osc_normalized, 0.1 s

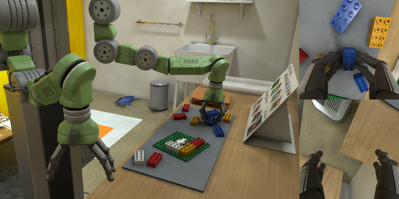R 431 -282 927, 0 0 -100, 82 57 0, 126, tips 18 -74 147, 18 74 147, -18 74 147, -18 -74 147. L 502 431 831, 0 0 -100, 98 22 0, 29, tips 19 22 147, 18 -23 147, -18 -24 147, -18 22 147. Base. Camera 880 -659 1333, -52 78 -35, 83 56 2

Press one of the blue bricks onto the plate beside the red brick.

[0.000, 0.000, 0.000, 0.000, 0.000, 0.000, -1.00, 0.000, 0.000, 0.000, 0.000, 0.000, 0.000, 0.000, 0.000, 0.000, 0.000, 0.000, 0.000, 0.001, -0.001, 0.005, 0.000, 0.000, 0.000, 0.82, 0.000, -0.061, -0.031, 0.000, 0.087, -0.043, 0.000, 0.086, -0.048, 0.000, -0.081, -0.043, 0.000, 0.000, 0.000]
